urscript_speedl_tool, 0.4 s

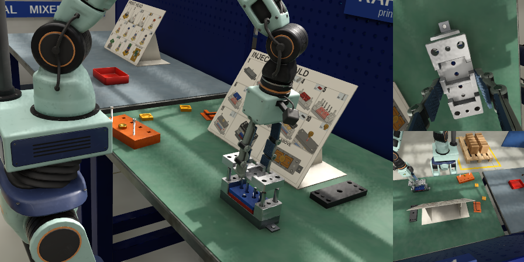R 161 426 852, -8 99 12, -84 -1 -54, 58. Base. Camera 548, 3 39 92, 100 -8 0

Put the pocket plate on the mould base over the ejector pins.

speedl(in_tool([0.002, -0.013, 0.009, 0.00, 0.00, 0.00]), a=5)
rq_move(167)
set_base([0.000, 0.000, 0.000])
